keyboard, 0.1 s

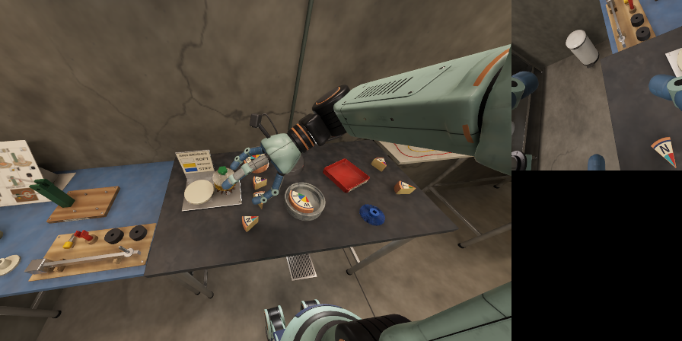R -34 313 252, -78 57 -26, 32 71 62, 104, tips 0 -64 147, 51 29 147, -51 29 147. Base. Camera 628, 0 73 68, 100 0 0

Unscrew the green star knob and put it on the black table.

> f16 w15 k3 e5 l8 x18 thumb 0 3 0 index -3 -1 0 middle 3 -1 0
